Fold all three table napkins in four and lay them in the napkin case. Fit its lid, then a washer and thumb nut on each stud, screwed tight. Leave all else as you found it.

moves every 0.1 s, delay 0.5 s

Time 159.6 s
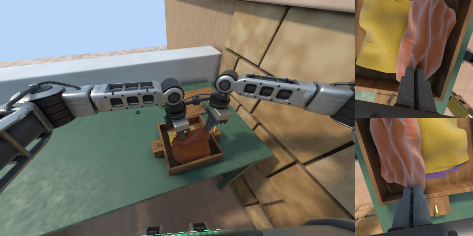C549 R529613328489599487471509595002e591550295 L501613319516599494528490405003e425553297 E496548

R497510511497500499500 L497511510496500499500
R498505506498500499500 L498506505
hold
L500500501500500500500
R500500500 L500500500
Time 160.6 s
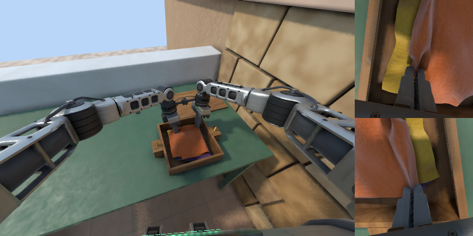C549 R524630345493596473472524593002e567558302 L496630336520596481528476407003e436561296 E496548

hold
hold
R500499501501500500500 L499499502501500500500
R499499504503500501500 L499499504503500501500
R497499509509500503500 L498499509509500502500e494493502
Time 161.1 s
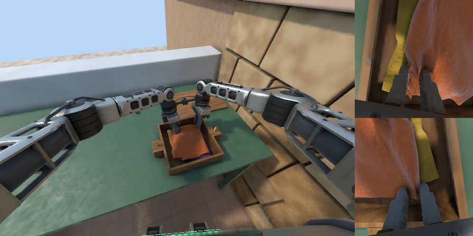C549 R524630345493596474472524593018e567558302 L496630336520596481528476407018e436561296 E496548

R496498513514500504500 L496498513513500504500
R496491513514500504500 L495491513514500504500
R496483511511500503500 L496483511512500503500
R498470507506500502500e513483501 L498471507507500502500
R500462503502500501500e511479502 L499462503
R500467500 L500466500
R500477499 L500477500
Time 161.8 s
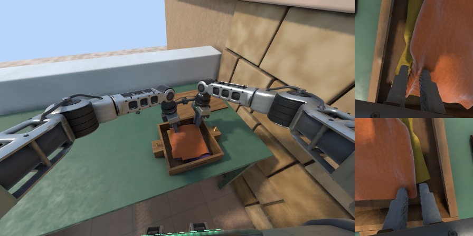C549 R522630349489599488471508595018e574557301 L495630340516599495528491405018e432558297 E496548

R500488500 L500488500
hold
hold
hold
R500498499 L501499499
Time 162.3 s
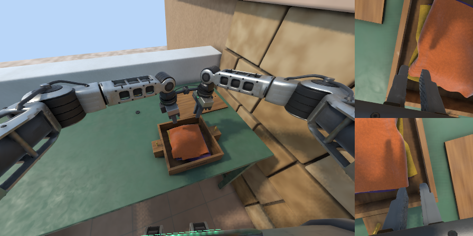C549 R522613351486599496471499596018e579548302 L494614343514599504529500404018e428550298 E496548

R500495497 L501496498
R501492490 L500494495
R501492481 L500493491
R501494475 L501493488
R502496473 L501494488
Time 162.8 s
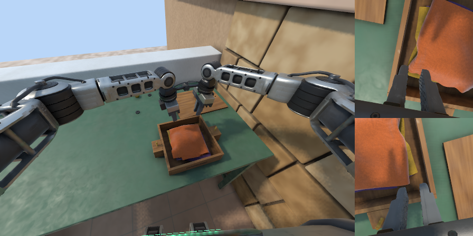C549 R522611351486599496471500596018e579548302 L494611342514599504529500404018e428549298 E496548

R502498478 L500497489
R501499485 L500499491
R500500492 L500500495
hold
hold
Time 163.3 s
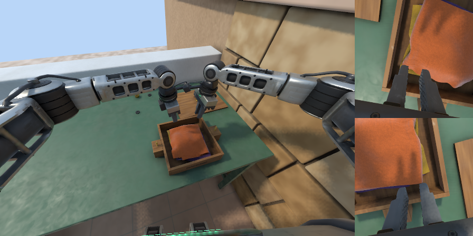C549 R522608341486599497471499596018e586547298 L494608338514599504528500404018e425548298 E496548

hold
B501500501
B507500511
B518500528
R498501502 B529501545
L498502502 B536502555
L498501501 B538502557
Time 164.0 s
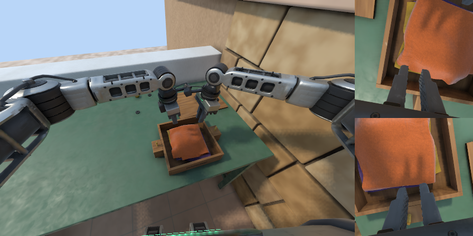C549 R523608337486599496471500596018e589547297 L494608335514599504529500404018e424548298 E496548

B534502552
B526501540
L501499499 B513500521
hold
R502499498 L503498498
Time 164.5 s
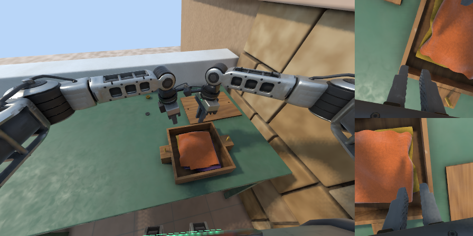C549 R522608337486599496471500596018e586547301 L494608335514599504529500404018e422548298 E496548

hold
hold
hold
hold
R503500502500504500540 L499500502500497500528
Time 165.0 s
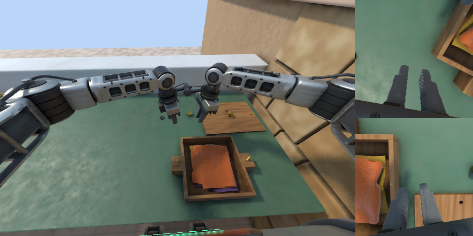C549 R522608337486599496471500596018e588547297 L494608335514599504528500404018e424548298 E496548

R508500506500509500500 L497500506501493499500
R515500511501518501500 L495500511502488498500
R521500516501526501500 L492500516502482498500
R525500519501531501500 L489500521503476497500
R528500521501534501500 L487500524504472497500
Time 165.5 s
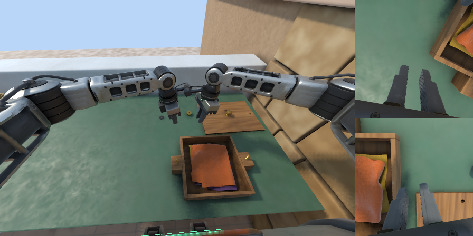C549 R522608337486599496472500596018e589547297 L494608335514599504529500404018e424548298 E496548

R529500522501536502500 L486500525504470497500
R530500522501536502500e510498493 L486500526504470496500
R531500522500536501500e508497494 L486500526504470496500
R530499522501536501500e505497497 L486502525503472497500
R530500522501536501500e504498497 L486509524503476497500
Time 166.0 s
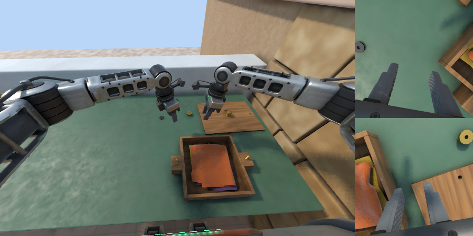C549 R533608345485599504516498599058e595547293 L490608344515598513559502419046e421549297 E496548

R531500522501536502500e502499499 L486516524503481498500
R530502522501535502500 L487526523502488499500
R530505521501532501500 L488533521501494499500
R530514520501526500500 L490534518
R529523520501518500500 L491529515
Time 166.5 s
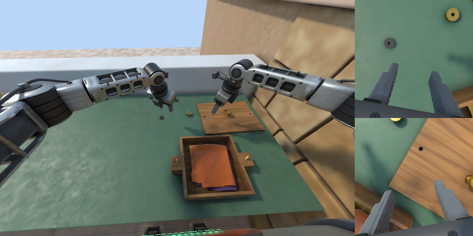C549 R550608357489598515575498566058e598546291 L482608358510596526593501462046e422550297 E496548

R526531518500509501500 L494521510
R522534515500503500500 L497512506
R515527510 L499506503
R509516506
R504507503
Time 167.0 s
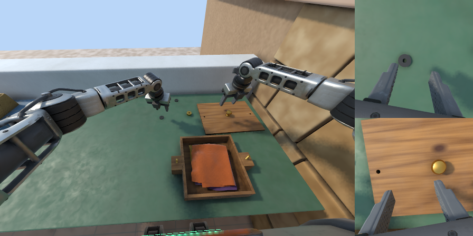C549 R566612369497598521599500514058e596549292 L476624369507595530597499478046e430558296 E496548

hold
hold
R500500500
hold
L500500500500499500500
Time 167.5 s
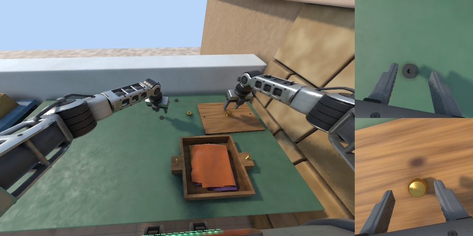C549 R575625375498598521600500508058e590554294 L474629371508595530597499477046e432559296 E496548

R500502500 L500502500
R500507500 L499507500e503500501
R500514499 L499514500
R501520498 L498519500
R501520498 L499521500
R500517499 L499518500
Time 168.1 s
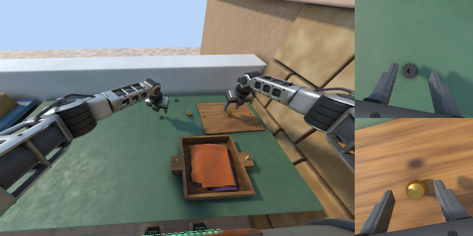C549 R575626375498598521600500509058e590555294 L474629372507595530598499478046e432559296 E496548

R500512500 L500512500
R500508500 L499508500
R500504500 L500504500
hold
hold
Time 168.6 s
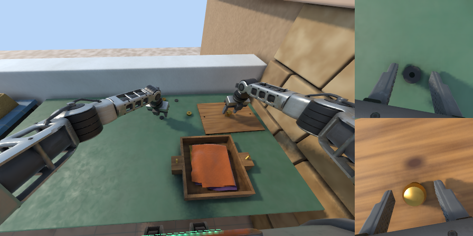C549 R576635374498598521600500509058e587559295 L474638372507595530598499478046e437563295 E496548

hold
hold
hold
L500499500
hold
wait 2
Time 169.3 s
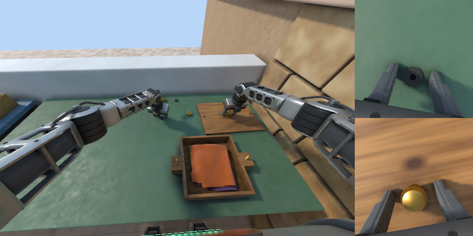C549 R576637374498598521600500509058e586560295 L474640372507595530598500478046e438564295 E496548

R500500500500500500460 L500500500500500500460
R500500500500500500460 L500500500500500500460
R500500500500500500460 L500500500500500500460
R500500500500500500490
R500500500500500500490
R500500500500500500490
hold
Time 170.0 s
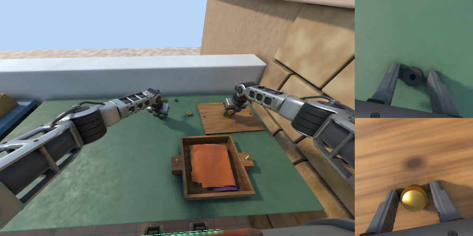C549 R576637374498598521600500509033e586560295 L474640372507595530598500478025e438564295 E496548

hold
hold
hold
E491500
E470500
E445500
E432500
E442500
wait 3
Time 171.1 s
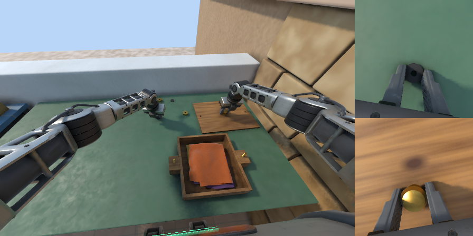C549 R560637381496598521598500519033e578560303 L459640368504595531599500488025e431564288 E491548

hold
hold
hold
hold
L499493499
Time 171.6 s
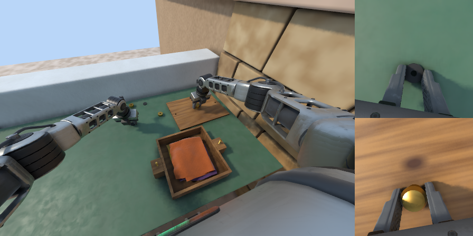C549 R528637391492598519592500538033e561560318 L431640358498595531600500508025e420564274 E479548

L499483497
L498468495
L498455493e471477495
L496446491
L495446486
L492455476
L488466465
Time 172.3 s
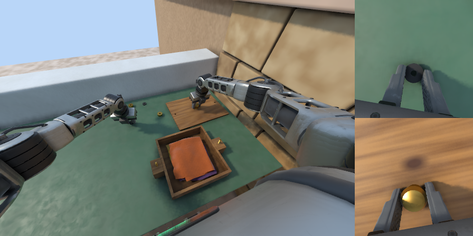C549 R528637391492598519592500538033e561560318 L431633357498595531600500509025e414561272 E479548

L483478454
L480485446e459489458
L480490442
L480491442
L481492445
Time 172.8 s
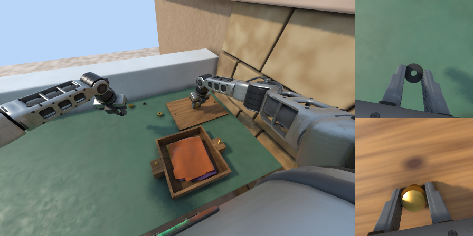C549 R528637391492598519592500538033e561560318 L427607346498595532600500509025e396549264 E479548

L483492451
L488495464
L493498478
L496499490
hold
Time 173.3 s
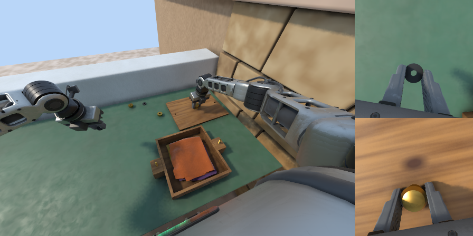C549 R528637391492598519592500538033e561560318 L416600316498595532600500509025e377545239 E479548

hold
hold
R500497500
R500491500
R500479499e512487502
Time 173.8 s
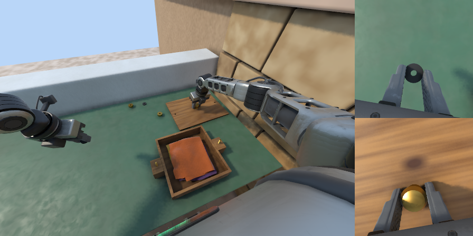C549 R528637391492598519592500538033e561560318 L412598305498595531600500509025e373543228 E479548

R499466498e517481502
R499455495e521479501
R498451492e522478500
R497454488500496501500e522480498
R496462484500489501500e521484496
R494473478500480500500e520489494
